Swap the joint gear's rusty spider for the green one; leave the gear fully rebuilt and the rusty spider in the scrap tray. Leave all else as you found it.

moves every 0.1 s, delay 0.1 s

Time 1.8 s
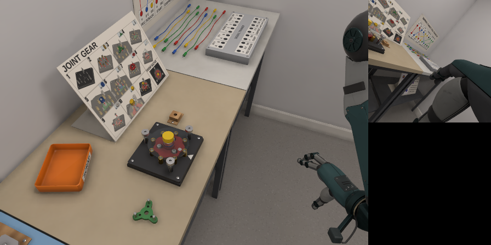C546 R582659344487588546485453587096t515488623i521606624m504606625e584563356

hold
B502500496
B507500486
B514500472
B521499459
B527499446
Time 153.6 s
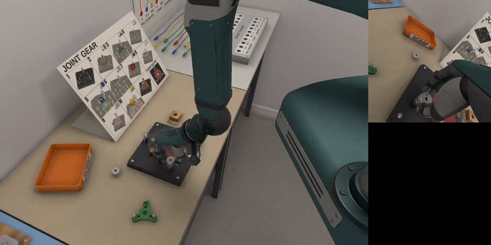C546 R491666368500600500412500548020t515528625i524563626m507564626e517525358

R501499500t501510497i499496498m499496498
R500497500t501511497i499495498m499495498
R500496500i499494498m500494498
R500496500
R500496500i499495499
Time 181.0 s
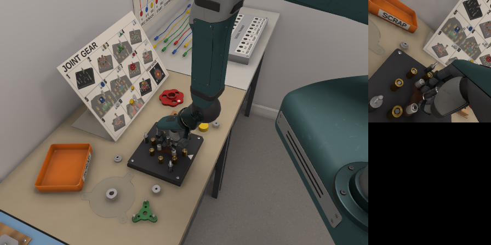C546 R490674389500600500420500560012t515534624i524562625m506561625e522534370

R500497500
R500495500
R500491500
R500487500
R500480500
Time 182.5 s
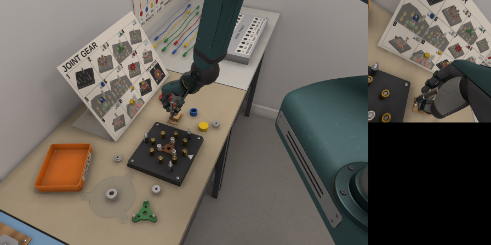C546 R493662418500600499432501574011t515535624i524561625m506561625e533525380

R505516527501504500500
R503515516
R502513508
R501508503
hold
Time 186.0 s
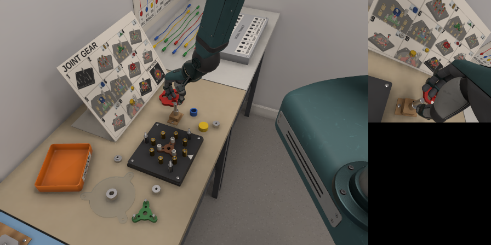C546 R495657426500600500435500576024t515527624i524567625m506566625e537523382

R498501458500494500500t500503500i500497500m501497500
R497505448500492500500t500504500i500499500m500498500
R497511447500491500500t501507498i500497499m500497499
R497520452500492500500t500501500i500499500m500499500
R497525461499493500500t500504499i500497500m500497499
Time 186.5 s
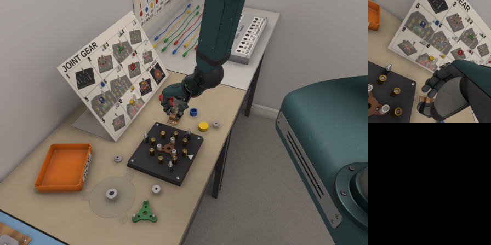C546 R494660406500600501428500569016t515532624i524564625m506564625e531521376

R498527476t500498501i500502501m500501501
R499525489500498500500t500496501i500501500
R500520497
R499514499
R499507500
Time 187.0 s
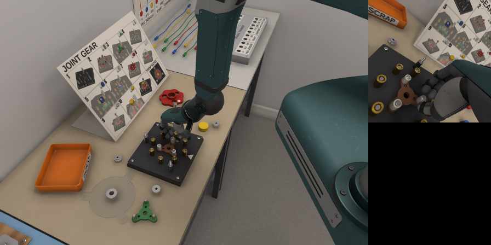C546 R493672395500600500423500564018t515531624i524564625m506564625e525532373

R500502500
hold
hold
Rt500505500i500497500m500495500
hold
Ri500496500m500495500
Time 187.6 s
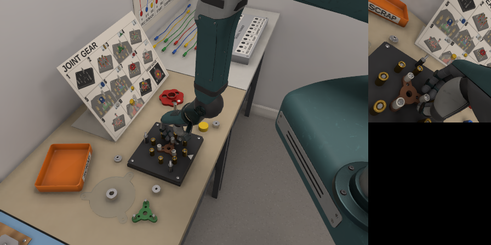C546 R493674395500600500423500564017t515531624i524563625m506563625e525534373

Rt500504500i500496500m500495500
Ri500496500m500499500
Rt500504500i500496500
Rt500499500i500496500
Rt500502499i499500500m500497499
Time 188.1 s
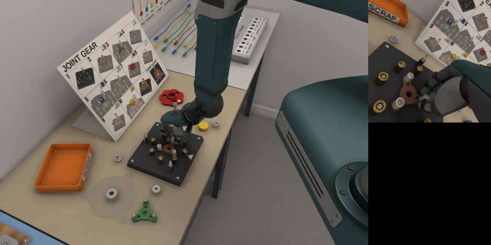C546 R493674395500600500423500564007t515536625i524558625m506558626e525534373

R500498500t500506498i499499499m500495498
R500497499t501508498m500495498
R500495499i500498499
R501490500t500506498i500497499
R500484499
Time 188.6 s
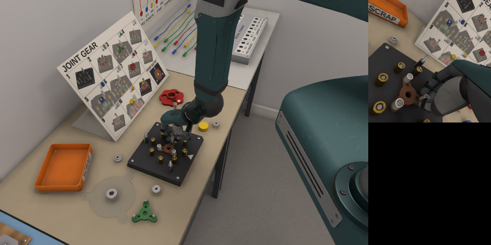C546 R493673395500600500423500564005t516537624i524558625m506557625e525533373

R497480491500498500500
R493479480500495500500
R487483466500492500500t500506498i499497499m500495498
R483489454500489500500t500507498
R480494449500488500500
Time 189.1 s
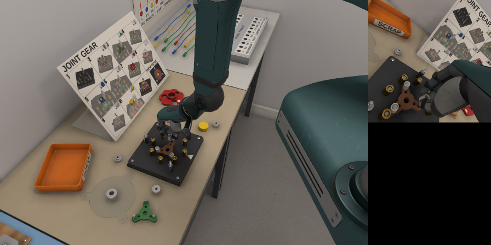C546 R490664387500600500419500559005t516537624i524557625m507557625e523524368

R480497448499487500500t500509497i499496499m499494498
R480499447499487500500
R480500447500487500500
R480503446500486500500
R480506446500487500500
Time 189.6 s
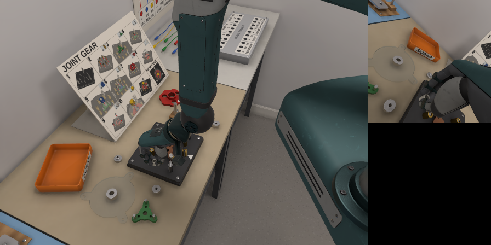C546 R479662361500600500408500538004t516537624i524557625m506557626e514522351

R481509448499487500500
R482513450499488500500
R485516459500490500500
R489518470500493500500
R494517482
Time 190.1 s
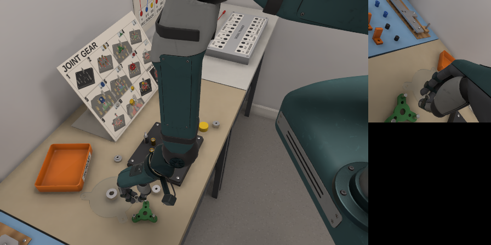C546 R470668337500600501401500517004t516537624i524557625m506557626e508527334

R498515491499499501500
R500508496
hold
R500500500
hold
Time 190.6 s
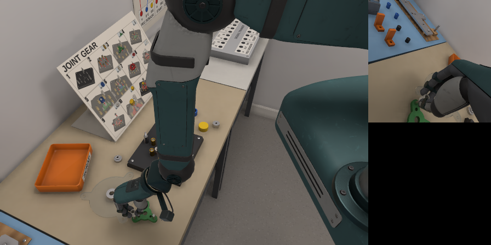C546 R468674332500600500401500514004t516537624i524557625m506557626e506533330

hold
R501501501501499502500
R502502502502498504500
R502505501
R500507500
R499505500t499508497
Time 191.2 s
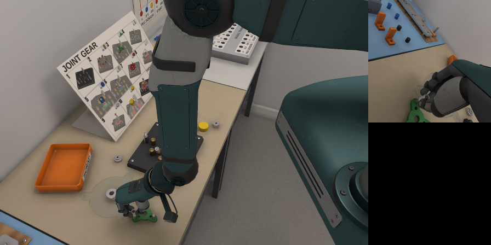C546 R468675332496600502401496512004t516537624i524557625m506557626e506535331

hold
hold
R501504500
R501509500
R500510500
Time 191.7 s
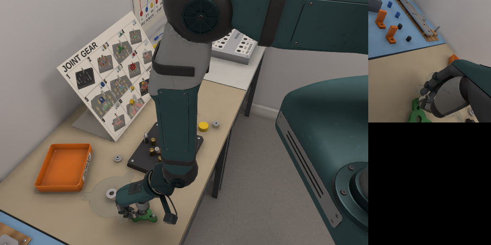C546 R468677332496600502401496512004t515537624i524557625m506557626e506537331

R500507500
hold
R500501500
hold
hold
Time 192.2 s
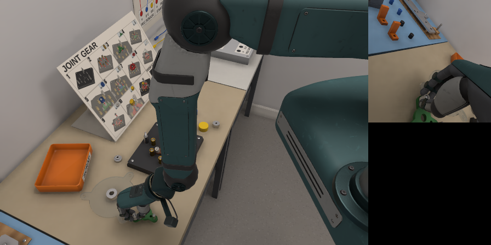C546 R468680332496600502401496512004t515537624i524557625m506557626e506540331

R500500501t500506498i499497499m500496498
R500499501t500502500i500499500m500499500
R500499500t500499500i500501500m500501500
R500498500t500497500i500503500m500503500
R500491500t500495500i500505500m500505500
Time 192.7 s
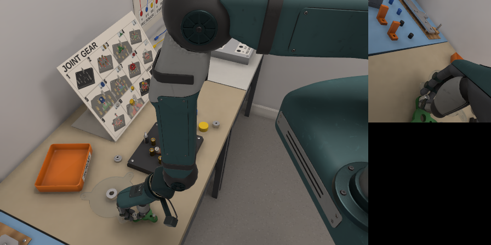C546 R468680332496600502401496512006t515536624i524557625m506557626e506540331

R501483501t500494500i500506500m500507499
R504475506500501500500t500497500m500505499
R506470513500503500500m500502500
R512471525500507500500
R519476537499510499500t500499500
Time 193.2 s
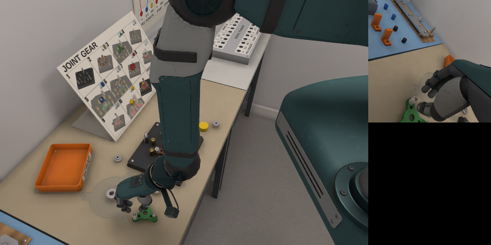C546 R469670335496600502401496514018t515530624i524564625m506565625e507530332

R523482545499512499500
R523487548499513499500
R524492549499513498500
R524496549499513498500
R525501550500514499500
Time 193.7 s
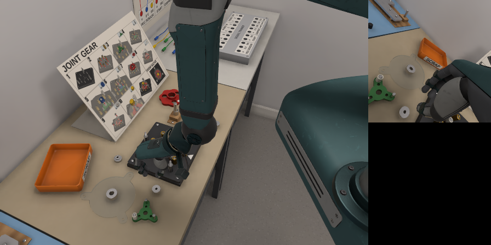C546 R480661356498600501406498535019t515530624i524564625m506564626e513521348

R524506550500514499500
R523513546500513499500
R520518539500511499500
R513522525500507499500
R506522512
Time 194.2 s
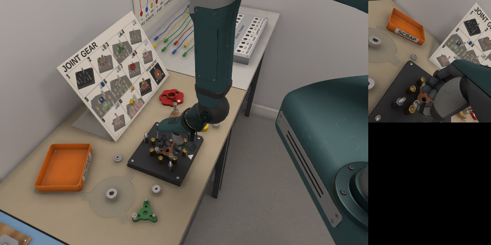C546 R492665379500600500417500556019t515530624i524564625m506564626e521525365

R502519504
R501514501
R501507501
R501502501
Rm501500500
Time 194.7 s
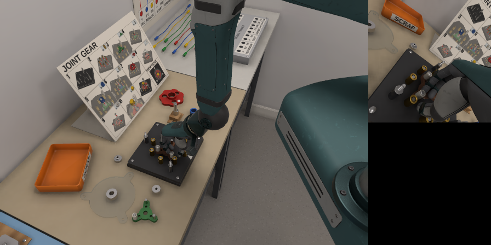C546 R494674382500600500418500558019t515530624i524563625m506564625e521533368

hold
Rt500504500i500496500m500495500
hold
Ri500496500m500495500
Rt500503500i500496500m500496500
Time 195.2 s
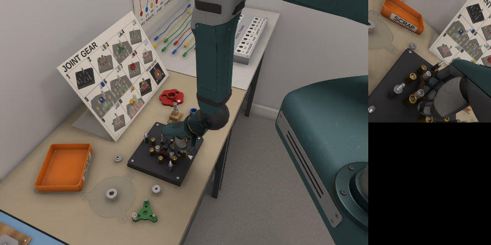C546 R494674382500600500418500558013t515532624i524561625m506560625e521533368

Rt500503500i500496500m500496500
Rt500503500i500495500m500496500
Rt500503500i500495500m500495500
Rt500503500i500495500m500496500
Rt500503500i500499500m500497500
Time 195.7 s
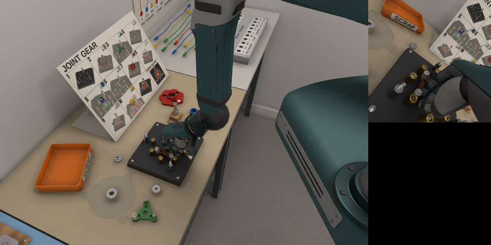C546 R494674382500600500418500558002t515537624i524555626m506553625e521533368

Rt500503500i500501499
Rt500504500
R500499499i500501500
R500498500t499500500i500499500
R500496500t500503498i499497499m500497498
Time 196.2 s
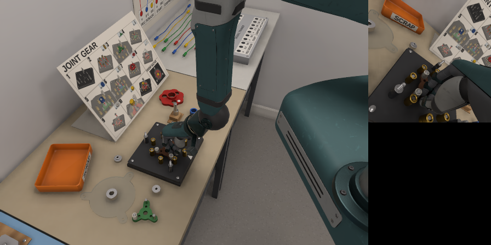C546 R494674382500600500418500558000t516541624i524555625m506551625e521533368

R500494500t500507497i499495499m499495498
R500489500t501509497i499495499m499495498
R499484499i499497499
R497478494500499500500i499497499m500496498
R494475487500497500500
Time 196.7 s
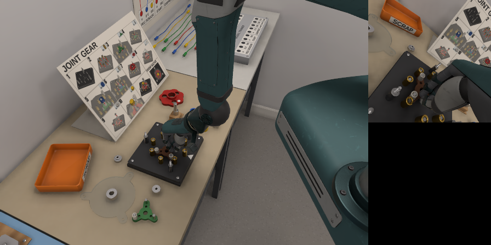C546 R494669382500600500418500558000t516543623i523552625m506549625e521529367

R487480473500492500500
R480489459500488500500
R476498451500487500500
R476505449500486500500
R477511449500486500500
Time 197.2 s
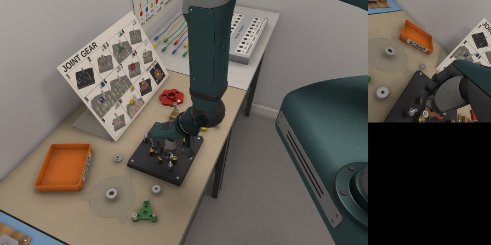C546 R486661367500600500410500545000t516543623i523552625m506549625e517521356

R478515452499488500500
R481518460499490500500
R486519469500492500500
R492518481
R496515491500498501500
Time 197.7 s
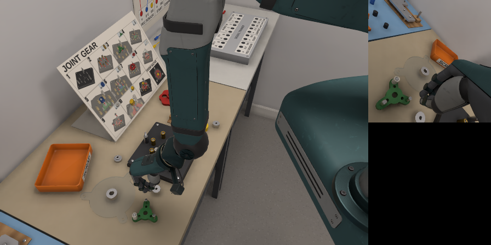C546 R476669346501600500403501525000t516543623i523552625m506549625e509529341

R499508496
hold
R500500499
hold
R500499501
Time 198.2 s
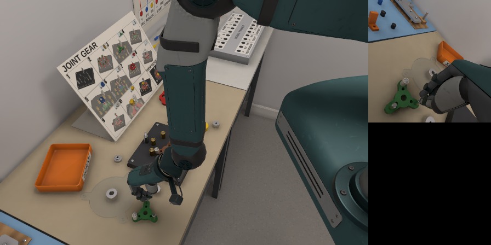C546 R474674343500600500403500523000t516543623i523552625m506549625e508533339

R502493504500501500500t500502499i500500499m500501499
R504486509499503500500t499494500i501507500m500509500
R507482520499506500500t499488501i501511501m500513501
R511481531499509500500t499488501m500512501
R514483541499511500500t500492501
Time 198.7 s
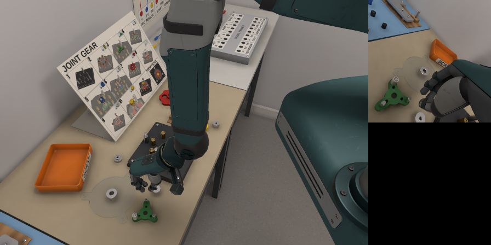C546 R477668349500600500404500530010t515535624i524560625m506559625e509528342

R515486546499513500500
R517490548499513500500
R517493550500514500500
R517496550500514501500
R517498549500513501500
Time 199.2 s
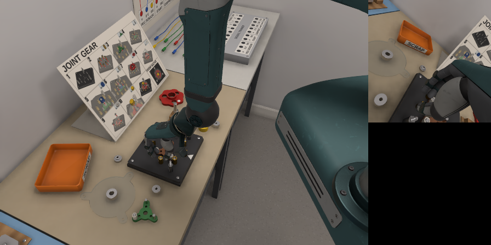C546 R485662372499600498414500551018t515530624i524563626m506564625e517522357

R515502542500511500500
R512505534500509500500
R509508523500506500500
R506510513500503500500
R504507506
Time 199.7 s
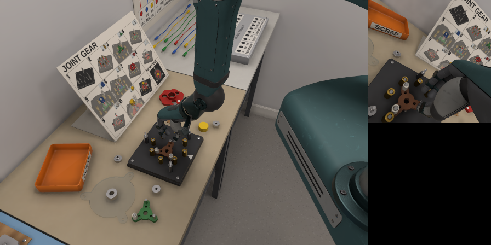C546 R491664389498600497423500564019t515530624i524563626m506564625e524524369

hold
hold
R500500500500500500500
R500501500
R500504500
R500508500
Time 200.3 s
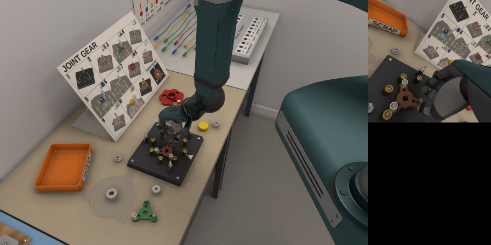C546 R491666390498600497424500565019t515530624i524563626m506564625e524525370

R500510500
R500510500
R500508500
R500506500
hold
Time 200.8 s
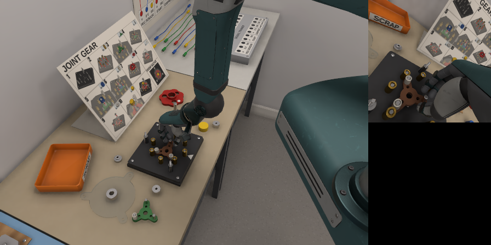C546 R491670390498600497424500565019t515530624i524563626m506564625e524530370

hold
hold
Rt500506500i500493500m500495500
hold
Rt500506500i500493499m500495500
Rt500505500i499493499m500495500
